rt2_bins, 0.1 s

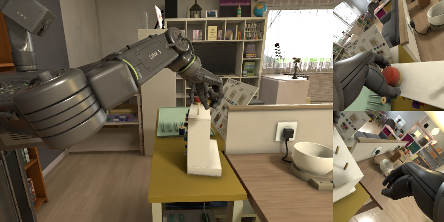R 583 -282 1061, 14 0 -99, 99 -3 14, 6, tips 12 30 105, 20 48 105, 5 48 105, -8 34 56, -17 33 50. L 668 -37 1018, 0 0 -100, -97 -23 0, 52, tips 13 -6 104, 20 -70 105, 5 -71 105, -8 -33 55, -18 -33 50. Base. Camera 308 -769 1200, 27 92 -27, 96 -29 -2

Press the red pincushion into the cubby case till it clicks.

0 128 128 128 128 128 128 237 128 128 128 128 128 128 128 128 128 128 128 128 128 128 128 128 128 128 128 128 128 122 128 128 128 128 129 128 128 129 128 128 128 128 128 128 128 128 128 128
